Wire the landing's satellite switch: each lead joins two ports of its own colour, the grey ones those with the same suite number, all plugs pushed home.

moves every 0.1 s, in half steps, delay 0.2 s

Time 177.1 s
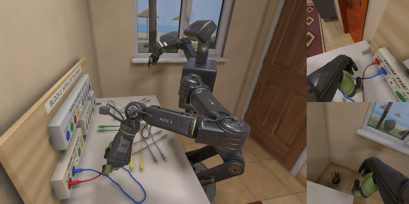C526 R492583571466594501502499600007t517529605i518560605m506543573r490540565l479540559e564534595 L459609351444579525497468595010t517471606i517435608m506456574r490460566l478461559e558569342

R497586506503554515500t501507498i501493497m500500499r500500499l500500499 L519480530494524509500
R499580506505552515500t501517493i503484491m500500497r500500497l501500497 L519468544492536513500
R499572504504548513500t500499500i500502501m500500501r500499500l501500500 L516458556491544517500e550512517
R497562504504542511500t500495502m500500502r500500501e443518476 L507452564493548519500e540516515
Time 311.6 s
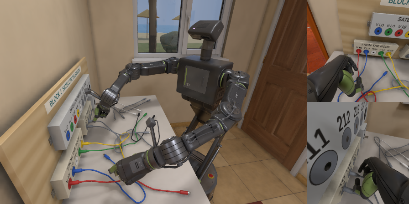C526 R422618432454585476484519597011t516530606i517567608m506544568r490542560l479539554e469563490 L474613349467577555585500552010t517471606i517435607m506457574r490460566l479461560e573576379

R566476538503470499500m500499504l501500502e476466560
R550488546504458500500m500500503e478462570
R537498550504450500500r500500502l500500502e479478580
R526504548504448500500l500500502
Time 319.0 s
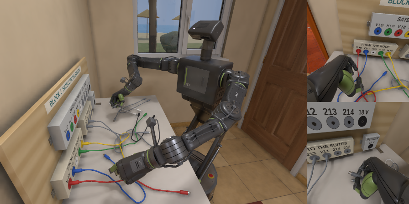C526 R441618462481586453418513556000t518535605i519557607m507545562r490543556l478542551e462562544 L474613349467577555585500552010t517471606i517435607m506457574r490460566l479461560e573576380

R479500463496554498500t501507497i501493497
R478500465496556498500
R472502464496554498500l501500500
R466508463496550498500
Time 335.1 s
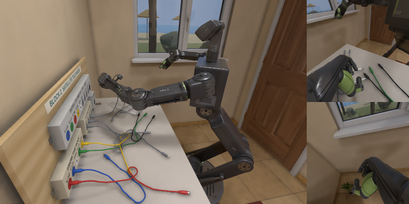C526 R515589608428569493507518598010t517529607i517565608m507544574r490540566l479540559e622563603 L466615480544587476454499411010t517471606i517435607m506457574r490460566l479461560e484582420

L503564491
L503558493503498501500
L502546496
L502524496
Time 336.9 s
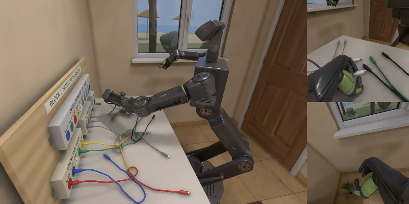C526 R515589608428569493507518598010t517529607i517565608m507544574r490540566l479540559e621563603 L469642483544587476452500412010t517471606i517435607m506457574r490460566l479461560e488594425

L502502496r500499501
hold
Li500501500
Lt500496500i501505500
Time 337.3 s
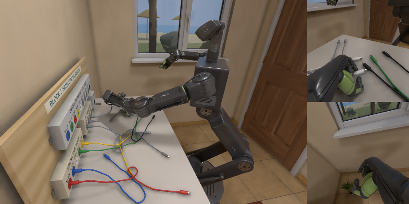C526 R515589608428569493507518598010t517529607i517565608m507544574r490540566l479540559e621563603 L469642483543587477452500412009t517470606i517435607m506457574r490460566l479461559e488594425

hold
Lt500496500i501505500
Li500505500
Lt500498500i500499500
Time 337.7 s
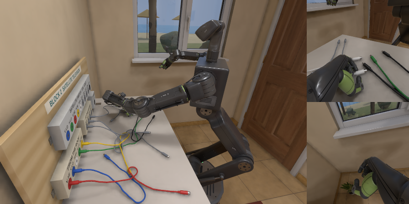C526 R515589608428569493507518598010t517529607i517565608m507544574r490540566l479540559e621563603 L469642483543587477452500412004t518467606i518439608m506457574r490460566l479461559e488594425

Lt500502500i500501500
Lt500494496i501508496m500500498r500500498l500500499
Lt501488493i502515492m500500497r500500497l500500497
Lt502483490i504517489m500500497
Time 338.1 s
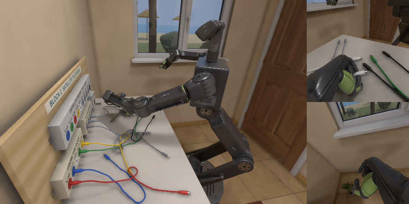C526 R515589608428569493507518598010t517529607i517565608m507544574r490540566l479540559e621563603 L469642483543587477452500412003t518466606i518440608m506457574r490459566l479461559e488594425

Lt502483490i502516490m500500497r500500497
Li498515491m500500497r500500497l501499498
Li502516490m500500497l501499498
Lt503483490m500500497r500500497l501499498
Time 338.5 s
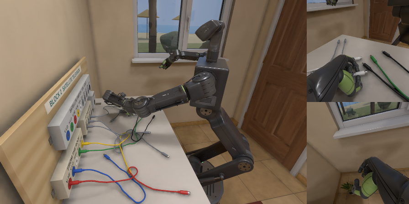C526 R515589608428569493507518598010t517529607i517565608m507544574r490540566l479540559e621563603 L469642483543587476452500412000t517465605i519443607m506457570r490460563l479461557e488594425

Li503517489m500500497l500500498
hold
Lm500500497r500499497l500500498
L501488494
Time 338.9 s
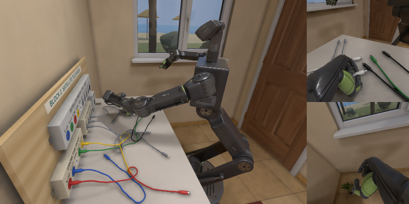C526 R515589608428569493507518598010t517529607i517565608m507544574r490540566l479540559e621563603 L469642483543587476452500412000t518464606i519443607m506457567r490460560l479460554e488594425

L501464490499494498500e495484477
L498444482500480500500t502484491i502516490m500499498r499499498l500499498
L496442469500462500500t501488494i501513493
L496446457500452500500t501493497i501509496m500499498
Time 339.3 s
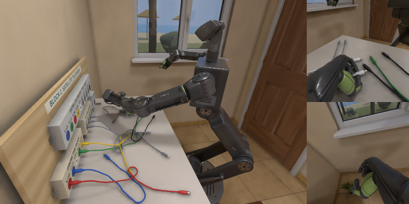C526 R515589608428569493507518598010t517529607i517565608m507544574r490540566l479540559e621563603 L469638482545587477455500411000t517464606i520443607m506457564r491459557l479459552e487591419

L495452453502446499500m500499499r500498499l500499499
L494456454502444499500t503492496
L493460452500446500500
L492464451500446500500e540478407
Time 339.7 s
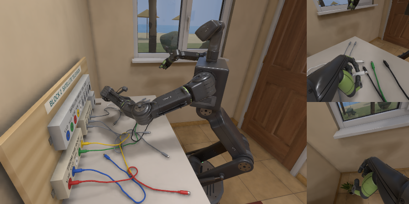C526 R515589608428569493507517598010t517529607i517565608m507544574r490540566l479540559e622563603 L468627474549587496491500400001t517465606i520443608m506455562r490457556l478458551e492591396

L494470447502444499500
L495476446502446499500
L494484444500446500500
L490488442500444500500
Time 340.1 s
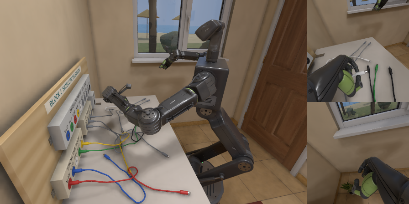C526 R515589608428569493507518598010t517529607i517565608m507544574r490540566l479540559e622563603 L466619464547587517533500405001t517465606i520443608m506455562r490457555l478458550e502586376

L491492439500446500500
L493494438500446500500
L493496438500446500500
L493498438500446500500
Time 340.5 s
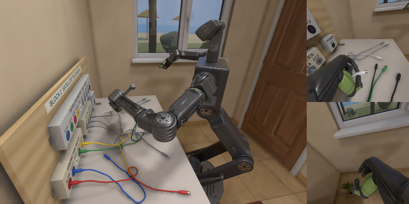C526 R515589608428569493507517598010t517529607i517565608m507544574r490540566l479540559e621563603 L463617452536587534568500427001t517465606i520443608m506455562r490457555l478458550e516577360

L493498438500446500500
L493498438500444500500
L492498441500444500500
L492498441500446500500
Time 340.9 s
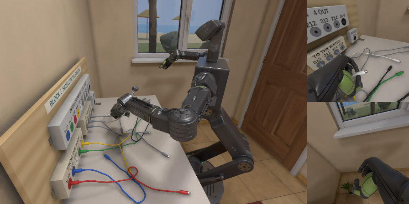C526 R515589607428569493507517598010t517529607i517565608m507544574r490540566l479540559e621563603 L460617438519587546592500461001t517465606i520443608m506455562r490457555l478458550e529566352

L491498439500444500500
L491498439502444499500
L491498439502444499500
L491498439500444500500e519492497
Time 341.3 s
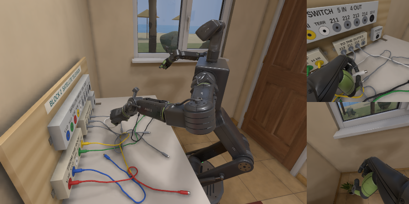C526 R516589607428569493507517598010t517529607i517565608m507544574r490540566l479540559e621563603 L458617425499587550600500502001t517465606i520443608m506455562r490457555l478458550e537557349

L489498440498444501500
L490498442500444500500t501491495i500508496
L491498439500444500500
L489498440500444500500
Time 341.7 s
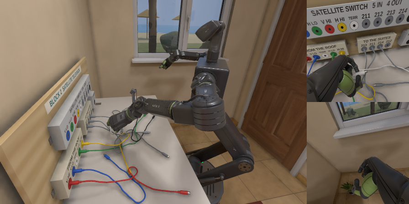C526 R516589607428569493507517598010t517529607i517565608m507544574r490540566l479540559e621563603 L455617411478587545590500543001t517465606i520443608m506455562r490457555l478458550e541555348

L490498442500444500500i502509495
L490498442500446500500
L490500442500446500500i502508495
L490500442500444500500
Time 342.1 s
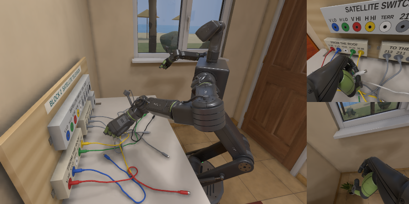C526 R516589607428569493507517598010t517529607i517565608m507544574r490540566l479540559e621563603 L452617398461586533564500577001t517465606i519443608m506455562r490457555l478458550e539557348

L490500442499444498500
L490498442499446498500t501492496
L490498442500446500500t501490495i501510494
L486502442500446500500i501509495
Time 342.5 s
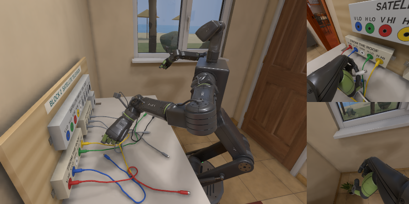C526 R516589607428569493507517598010t517529607i517565608m507544574r490540566l479540559e621563603 L450617384452587514527499596001t517465606i519443608m506455562r490457555l478458550e533562350

L478508445500450500500t501492496
L467516453497460499500
L458524465497472499500e458528523
L454530477500486500500t501491496e463526524
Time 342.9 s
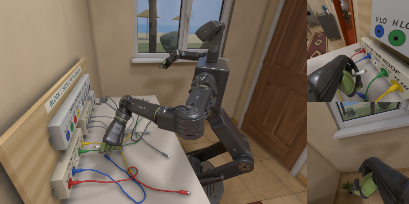C526 R516589607428569493507517598010t517529607i517565608m507544574r490540566l479540559e621563603 L445618371450587495489499599001t518465606i519443608m506455562r490457555l478458550e525569354

L455528486t501489494i502511493e473526520
L468524492t501487493i502513492e479520516
L486508497498500501500t502485492i503514491e488506508
Lt501486492e497500502
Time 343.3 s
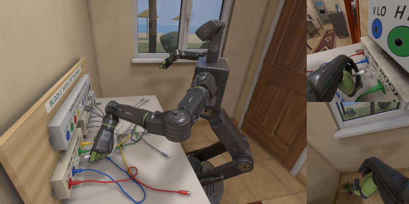C526 R515589607428569493507517598010t517529607i517565608m507544574r490540566l479540559e621563603 L436625366452587490479499598001t518465606i519443608m506455562r490457555l478458550e519575358

Lt501491495i501510494
Lt501492496i502508495
hold
L500500500
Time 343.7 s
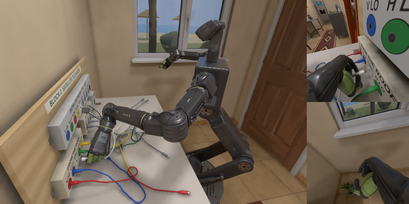C526 R515589607428569493507517598010t517529607i517565608m507544574r490540566l479540559e621563603 L435625366451587489479500598001t517465606i519443608m506455562r490457555l478458550e518575358

E501500
E516500
E544500
E578500
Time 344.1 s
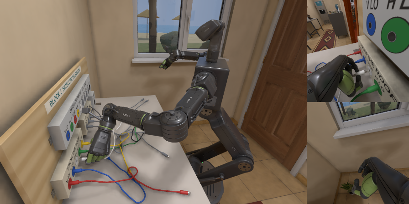C526 R515589607428569493507517598010t517529607i517565608m507544574r490540566l479540559e621563603 L434626366451587489479500598001t518465606i519443608m506455562r490457555l478458550e518575358

E606500
E620500
E617500
E597500
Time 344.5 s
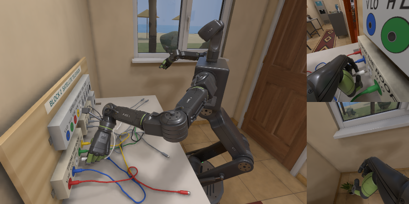C526 R515589607428569493507517598010t517529607i517565608m507544574r490540566l479540559e621563603 L434626366451587489479500598001t518465606i519443608m506455562r490457555l478458550e518575358

E563500
hold
hold
hold
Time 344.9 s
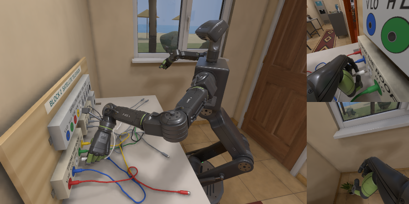C526 R515589607428569493507517598010t517529607i517565608m507544574r490540566l479540559e621563603 L434626366451587490479500598001t518465606i519443608m506455562r490457555l478458550e518575358

hold
hold
hold
L496502497500500498500
L493506497
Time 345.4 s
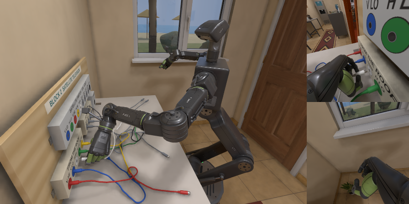C526 R515589607428569493507517598010t517529607i517565608m507544574r490540566l479540559e621563603 L434626366451587489479500598001t518465606i519443608m506455562r490457555l478458550e518575358

L491504496500500498500
L491500496
L492498499
L492498499
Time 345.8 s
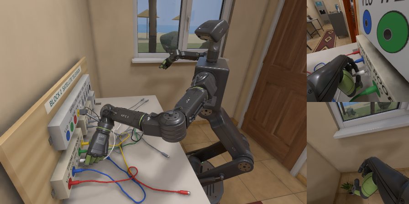C526 R515589607428569493507517598010t517529607i517565608m507544574r490540566l479540559e621563603 L432627365453587490479500598001t518465606i519443608m506455562r490457555l478458550e517576360

L492496499
L492494499t500491496i501510495
L494494499t501489495i502511494
Lt501487493i502513492
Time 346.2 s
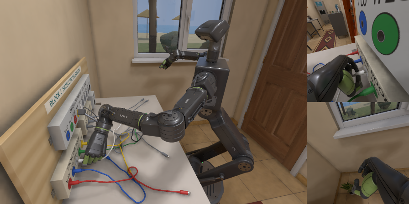C526 R516589607428569493507517598010t517529607i517565608m507544574r490540566l479540559e621563603 L431626364453587490479500598001t517465606i519443608m506455562r490457555l478458550e516576360

Lt502486492i502515490
Lt503484491i499516488
Lt504485492i501516489
Lt504490495i502512493
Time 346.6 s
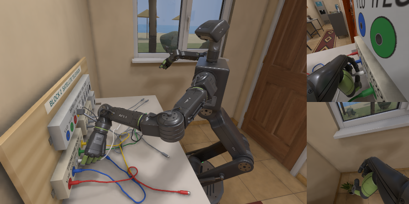C526 R515589607428569493507517598010t517529607i517565608m507544574r490540566l479540559e621563603 L431626364452587490479500598001t515464606i519443608m506455562r490457555l478458550e516576360

L500498500t503493497i502509495
L500498502
Lt503491496i502510494
Lt503489495i502512493
Lt503488494i502513491
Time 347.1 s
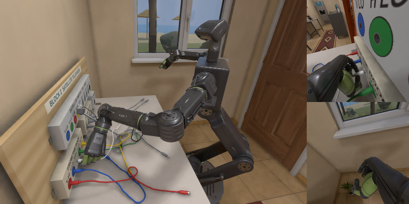C526 R516589607428569493507517598010t517529607i517565608m507544574r490540566l479540559e621563603 L431626365452587490479500598001t516465606i519443608m506455562r490457555l478458550e516576360

Lt503489495i503511493
Lt502492496i502510494
Lt502490495i500512492
Lt502488494i496514490
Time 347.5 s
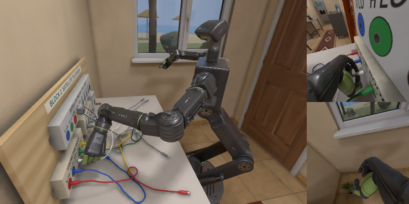C526 R515589607428569493507517598010t517529607i517565608m507544574r490540566l479540559e621563603 L431626364453587489478500598001t517465606i524442609m506455562r490457555l478458550e516576360

Lt503489495i501513492
L500500502500498502500t504486493i503515490
L497502504500494502500t504485492i503516489
L493502503500494502500t504484492
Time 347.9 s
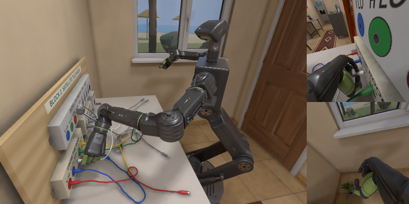C526 R515589607428569493507517598010t517529607i517565608m507544574r490540566l479540559e621563603 L430626365452587490479500598001t516465606i518443608m506455562r490457555l478458550e515577361

L487500502t504481489i504519486
L484498501t505478487i506522483
L480498500t505476484i506525480
L480498500t507473481i507527477
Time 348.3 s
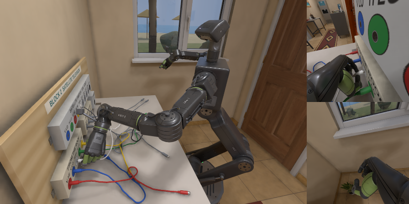C526 R516589607428569493507517598010t517529607i517565608m507544574r490540566l479540559e621563603 L430627365452587488475500597000t515464605i518443608m506455562r490457555l478458550e514578362

L479496502t508471479i508528474
L479498502t508472478i508529475
hold
Li508530475
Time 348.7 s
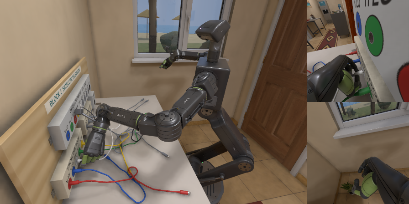C526 R516588607428569493507517598010t517529607i517565608m507544574r490540566l479540559e621563603 L429626365452587487475500597000t514462605i518441608m506455562r490457555l478458550e513578363

L484498501
hold
hold
L492498500t507478484i507528480
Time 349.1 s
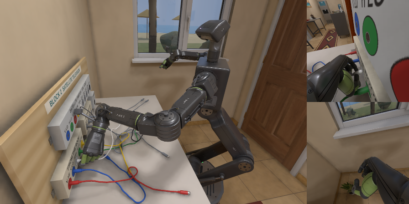C526 R516589607428569493507517598010t517529607i517565608m507544574r490540566l479540559e621563603 L428626365452587487475500597000t514461604i518440608m506455562r490457555l478458550e513578363

L496500499500500500500t503490494i503514493
L498500500t500501500i500500501
Lt499503500i499497500
L504500503500506500500i498497500
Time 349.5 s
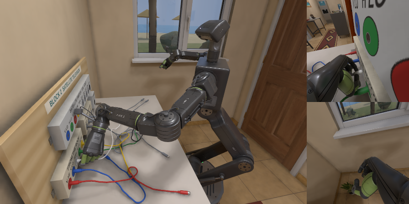C526 R516589607428569493507517598010t517529607i517565608m507544574r490540566l479540559e621563603 L428626365452587487474500597000t514461604i520440608m506455562r490457555l478458550e513578363

L514500503500510500500t500502500
L522500500500510500500t500502500
L522496500500508500500i500500499
L514496501t501502500i500501499m500501502r500501502l500501501
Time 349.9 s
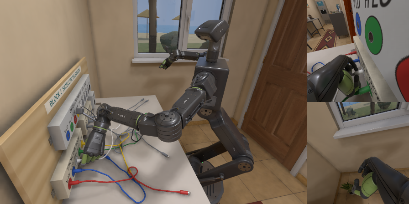C526 R515589607428570493507517598010t517529607i517565608m507544574r490540566l479540559e621563603 L430627366451587490479500598003t513464604i518437609m506455562r490457555l478458550e516576360

Lt502503502m500502507r500501504l500501503
Lt503503502i500501500m500501508r500502507l501502506
Lt503497502i500505500m500500510r500502509l501503508
Lr500502507l501502506
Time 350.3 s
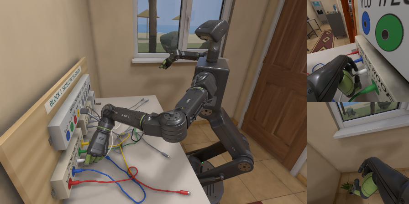C526 R516589607428569493507517598010t517529607i517565608m507544574r490540566l479540559e621563603 L432626366451587491482500598004t515466605i518437608m506457566r490458558l478459552e518575359

Li500505500m500500504
Li501505500
Lt500503500i500501500
Lt501500498i501504498m500500499r500500499
